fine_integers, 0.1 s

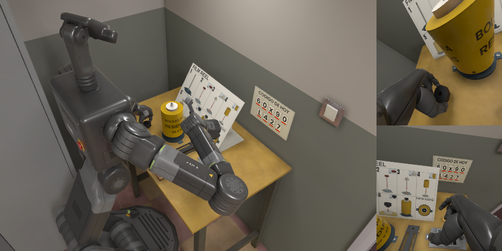R 391 -133 213, 14 47 -87, 95 -31 -1, 44, tips 15 6 125, 15 87 126, 7 43 74, -10 40 66, -21 39 59. L 294 228 53, 0 0 -100, -94 -34 0, 24, tips 15 -19 124, 16 -73 125, 6 -44 66, -10 -40 59, -21 -40 53. Base. Camera -234 -826 1097, 45 59 -67, 79 -61 0
39147,-13265,21251,-22428,-16267,-5826,4382,1520,648,12454,1507,8718,12567,656,4342,7371,-960,4011,6595,-2099,3924,5945,29369,22775,5344,-25751,17979,85,2407,1512,-1940,12427,1551,-7317,12503,620,-4378,6593,-977,-4002,5875,-2122,-3964,5328,0,0,0

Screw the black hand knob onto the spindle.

39154,-13234,21243,-22430,-16265,-5828,4419,1516,660,12455,1510,8738,12567,657,4343,7382,-965,4043,6525,-2069,3921,5905,32383,26423,7573,-24520,19624,80,892,1632,-3671,12106,1736,-5563,12106,619,-4376,6436,-982,-4092,5715,-2076,-3960,5232,-15,-14,0
